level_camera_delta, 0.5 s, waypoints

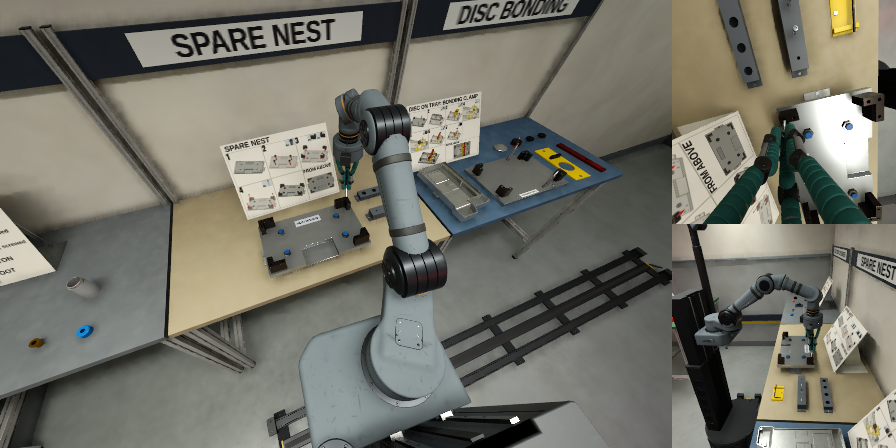R 40 626 681, 0 100 0, 78 0 -63, 8. Base. Head -17 52. Camera 785, 0 78 62, 100 0 0

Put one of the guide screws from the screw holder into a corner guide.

R499511500500500500492 B500501500
